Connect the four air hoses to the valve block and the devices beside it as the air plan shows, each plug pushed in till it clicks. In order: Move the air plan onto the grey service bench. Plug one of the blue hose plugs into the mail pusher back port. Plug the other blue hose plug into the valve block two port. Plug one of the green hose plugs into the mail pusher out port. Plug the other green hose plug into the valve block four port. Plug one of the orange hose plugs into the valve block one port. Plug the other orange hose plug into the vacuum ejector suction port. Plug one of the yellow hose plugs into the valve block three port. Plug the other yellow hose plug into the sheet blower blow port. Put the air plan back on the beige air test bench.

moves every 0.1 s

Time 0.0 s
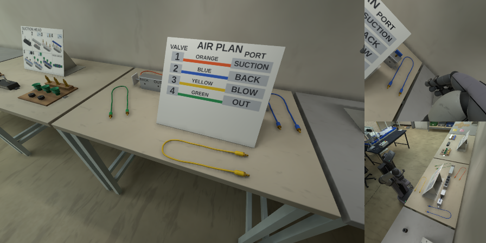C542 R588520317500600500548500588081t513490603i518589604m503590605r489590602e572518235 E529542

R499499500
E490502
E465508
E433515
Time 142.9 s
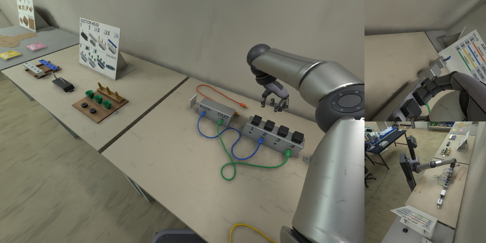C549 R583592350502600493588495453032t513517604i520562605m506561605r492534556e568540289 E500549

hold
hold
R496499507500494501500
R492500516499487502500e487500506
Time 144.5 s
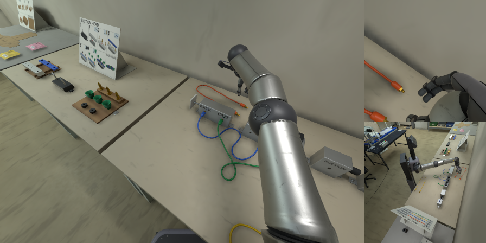C549 R570601384503599484587505550032t513517604i520562605m506561605r492534556e549557302 E500549

R496534506498481501500
R498536502499487501500
R498535501
R499531499500497500500
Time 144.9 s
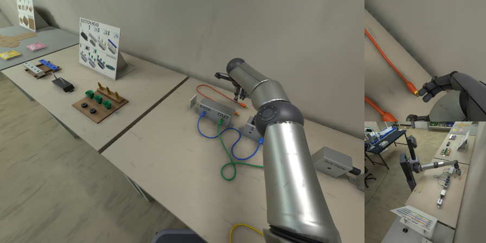C549 R569611385505598483579507562032t513517604i520562605m506561605r492534556e553559302 E500549

R499521499
hold
hold
hold
hold
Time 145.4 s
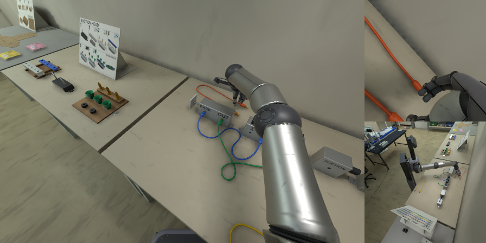C549 R569617385505598483578507562032t513517604i520562605m506561605r492534556e553561302 E500549

R496512495t500495500i500504500m500505500e506501499
R493524492500501500500e507503499
R492531491e508506499
R495528494
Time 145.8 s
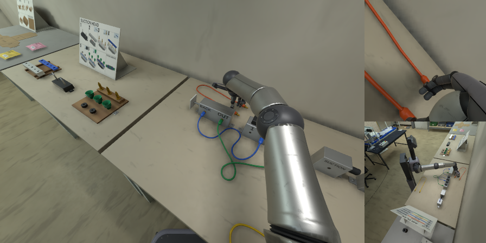C549 R568624383505598483579507561040t513513604i520566605m506566605r492534556e555561302 E500549

R496519496
R498509498
hold
hold
hold
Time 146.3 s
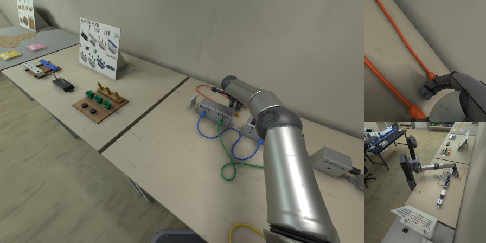C549 R567628383505598483579507561041t513512604i520566605m506566605r492534556e555563302 E500549

R500500500t500505500i500496500m500496500
R502500501i500498500m500498500
R503500503t501514498i500494500m499494499r500500498
R503500503t501523494i499489498m499490497
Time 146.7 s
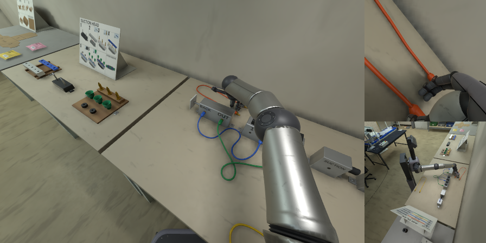C549 R568628384505598483579507561033t513518604i520563605m505563605r492534555e555564303 E500549

R503500503t502527491i499487497m499487496r500500497
R503499503t499493501i500502500m500501501r500500501
R502497502t499484504i501506502m501505503
Rt499481504i501507502m501507503
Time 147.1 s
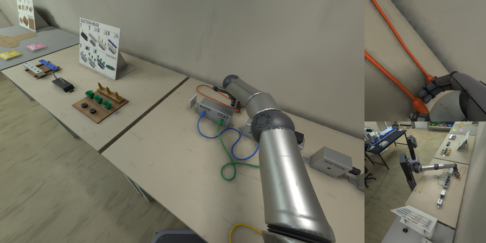C549 R569628385505598483579507561022t513525603i519559604m505559605r492534554e553567303 E500549

R500497500t499490502m500503501
Rt500498500
hold
Ri500499500
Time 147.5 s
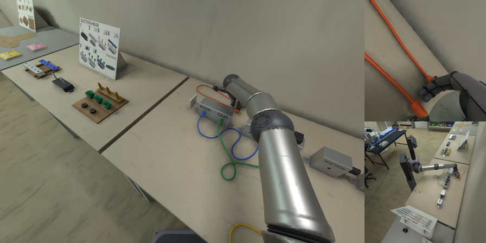C549 R569628385505598483579507561034t513516604i520563606m505562606r492534555e553567303 E500549

hold
Rt500501500
hold
R498500500502502498500
R496502503504505496500
R495502504505506494500
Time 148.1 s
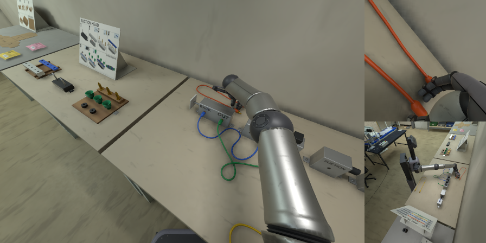C549 R569628385506599484580505560032t513517604i520561606m505562606r492534555e552567303 E500549

R495502503
hold
hold
Ri500501500
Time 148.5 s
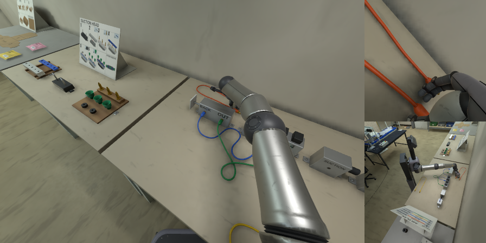C549 R568628387509599488582499557032t513517604i520561605m505562606r492534555e550569304 E500549

hold
Rt500504500i500495500m500495500
Rt500505500m500494500
hold
Rt500504500i500494500m500494500
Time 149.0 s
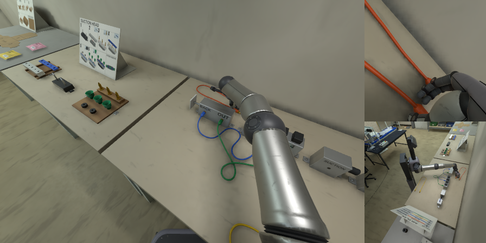C549 R568628387509599488582499557024t513521604i520558606m505557606r492534555e550569304 E500549

Rt500504500i500494500m500494500
Rt500504500i500494500m500494500
Rt500504500i500493499m500494499
Rt500504500i500493499m500494499
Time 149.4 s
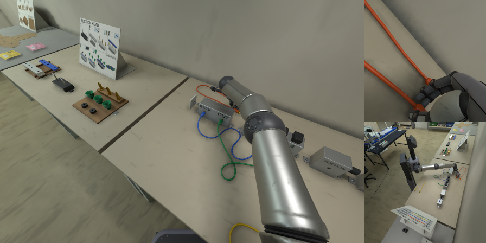C549 R568628387509599488582499557013t513525605i520551606m505550606r492534555e550569304 E500549

Rt499499500i500493500m500499500
Ri500495500
Ri500495500
R499501499t500504499i500499499m500497499
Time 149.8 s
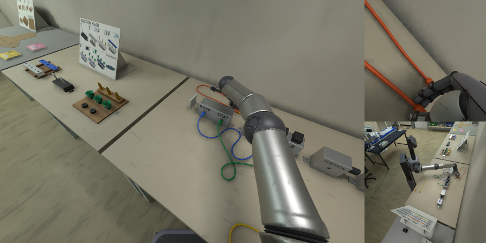C549 R568628387509599488582499557011t513524605i520545606m505550606r492534555e550569304 E500549

Rt501509498i500499499m500495498r500500499
Rt501513497i499497498m500494497r500500497
R499499499i499496498m500494497
R499492499
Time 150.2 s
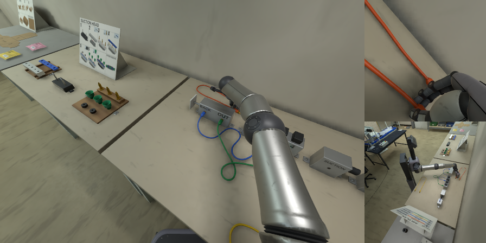C549 R568628387509599487582500557008t513527604i520544605m505550605r492534553e550569304 E500549

R499481499r500500498
R500466499t500507498i499498499m500495498r500500498
R500453498r500500498
R500442498r500500498
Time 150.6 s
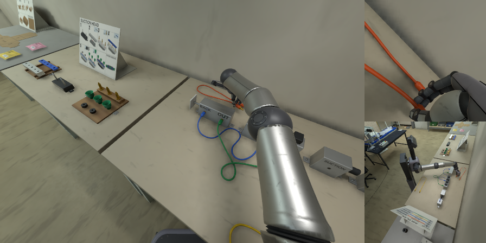C549 R568618386509599487582500557008t513526604i519545604m506550606r492534550e551564303 E500549

R499435499t500508498r500501498
R499433499
R498436499
R498444499
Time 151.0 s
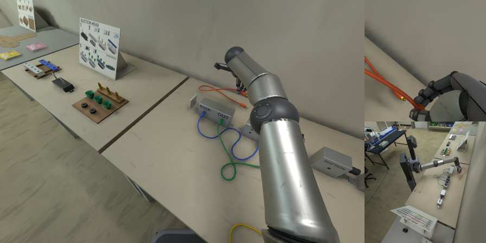C549 R568600387509599487582500557008t513527604i519545604m506550606r492535549e549556302 E500549

R499455498r500501499e478509504
R499471498e481513504
R499485498
hold
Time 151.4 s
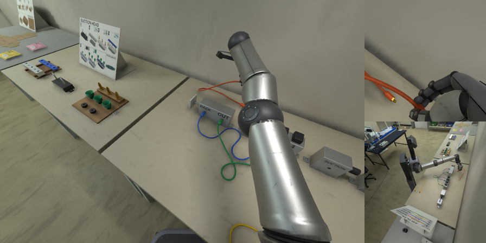C549 R568589386509599487582500557008t513527604i519545604m506550606r492536548e543559303 E500549

hold
hold
hold
B496499500
B484496500
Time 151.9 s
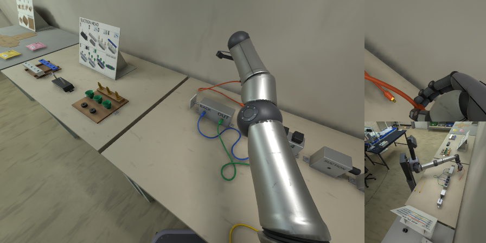C549 R568589386509599487582500557008t513527604i519545604m506550606r492536548e543559303 E500549

B470492501
B464491501
B470492500
B485496500
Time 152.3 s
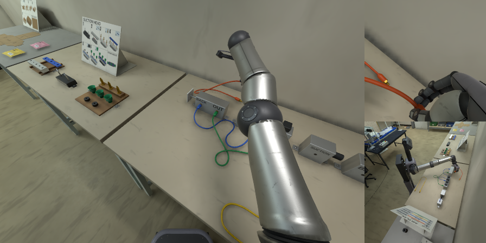C549 R568587387509599488582499557008t513527604i519545604m506550606r492536548e542559306 E500549

hold
hold
hold
hold
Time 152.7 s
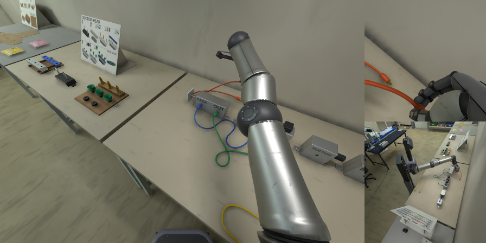C549 R568589386509599487582500557008t513527604i519545604m506550606r492536548e543559303 E500549

hold
hold
hold
hold
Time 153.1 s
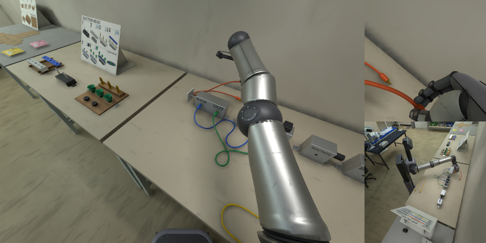C549 R568589386509599487582500557008t513527604i519545604m506550606r492536548e543559303 E500549

hold
R500497498500497499500e519479492
R498498493500494500500e535460484
R497499487501491500500e544450479
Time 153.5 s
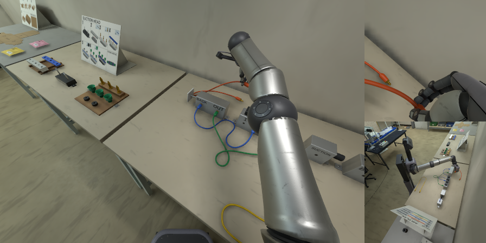C549 R569588386510599487581499559008t513527604i519545604m506550606r492536548e547554302 E500549

R496501483501490501500t500509498e540458476
R494502477501484501500t500510497i500496499m499494498
R492503470501477501500r500500499
R491503463501471501500t500508498
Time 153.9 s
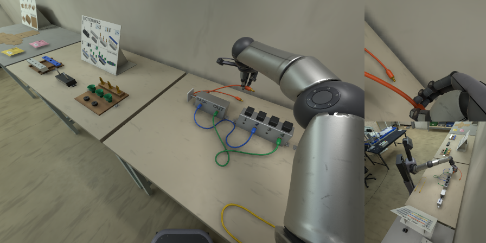C549 R567589379512599491568498574008t513527604i520545605m505550606r492536547e561540293 E500549

R489503457501468501500t500509497
R488504456500466501500t500510497m500493497e551484454
R487505456500465501500t500511497i498496499
R488505457500465501500m500493497
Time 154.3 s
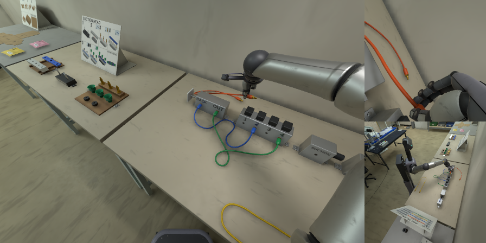C549 R564591366514599497536498593007t513527604i520544605m506550606r492536547e577533278 E500549

R489504457501465501500
R489504457501465501500t500511497i499495498
R490505457500465502500
R490510460500466502500e540531463
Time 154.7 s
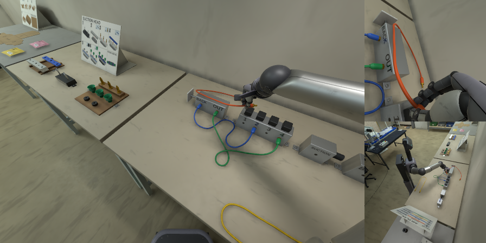C549 R562592354513599503503497600007t513527605i519544605m506550606r492536547e591536265 E500549

R492517463500466502500
R494525471500466501500
R496532480500465501500
R498537489500465501500t500510497
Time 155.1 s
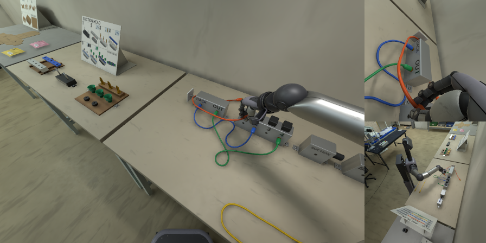C549 R559601344509599507461497592007t513527605i519544605m506549606r492536547e601547256 E500549

R500540496500466502500t500509498i500497499m499494498
R502538500500468502500
R502534501500472501500
R501529501500478501500t500511497i499496499m500493497
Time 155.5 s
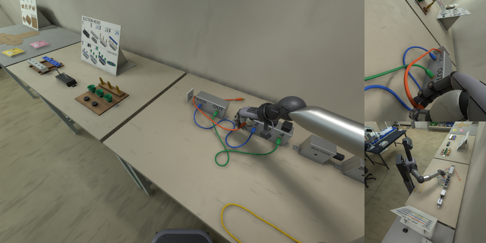C549 R560613344504600509432496573008t513527605i520544605m505549606r492536547e604555257 E500549

R501525501501486500500
R500518501t500510497
R500511501501497500500
R499504500r500500501
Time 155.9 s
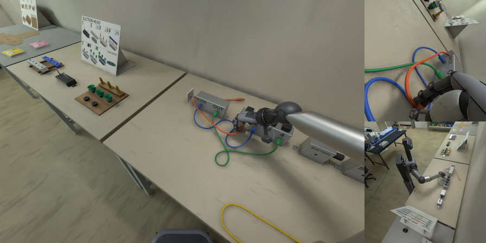C549 R560619344503599510426495567007t513527605i520544606m506549606r492536547e604558259 E500549

hold
hold
hold
hold
R500499501503496497500
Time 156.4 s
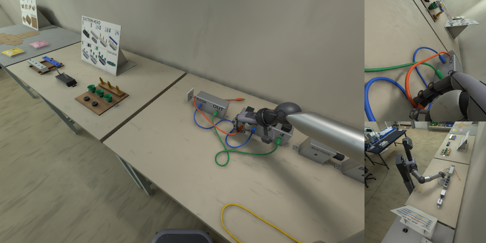C549 R560619344503599510426495567007t513527605i520544606m506549606r492536548e604558259 E500549

R501499502506494495500
R502500503506494495500
R502501504504496497500
R502503504
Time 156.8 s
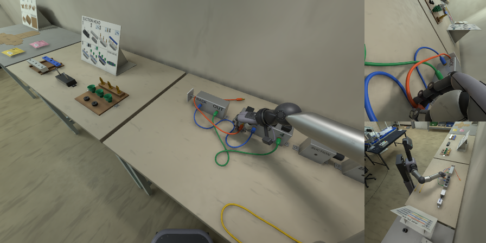C549 R561619345506599516422495562007t513527605i520544606m506549606r492536548e604558259 E500549

R502503504
R502504504
R502503504
R502501504
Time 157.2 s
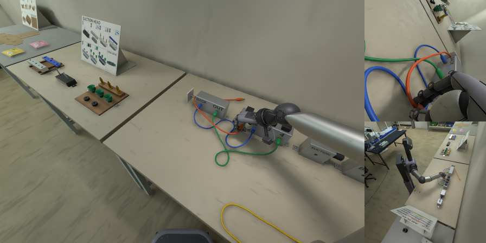C549 R562620347506598516421495562007t513527605i520544606m506549606r492536548e603558260 E500549

R502498504
hold
hold
Rt500512497i499495498m499492497r500500499
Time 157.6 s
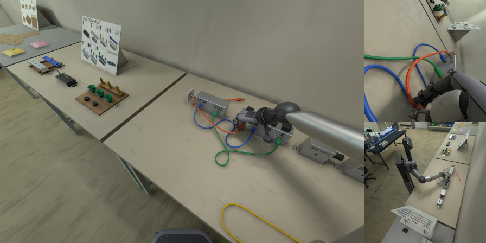C549 R563620348506598516421495562008t514527605i520544606m506549606r492536548e603558261 E500549

Rt500513496
Ri498494498
Rm499491496
R501499501t501520492i497491496m499488494r500500501
R502499502t502529487i496486493m499484491
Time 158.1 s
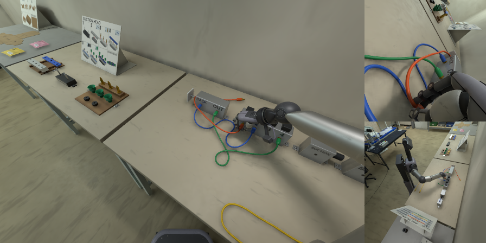C549 R563620348506598516421495562007t514527605i520544606m505549607r492536547e603558261 E500549

R504500504m499483491
R506500506t502529487r500500499
R507501508i494489495
R508500509
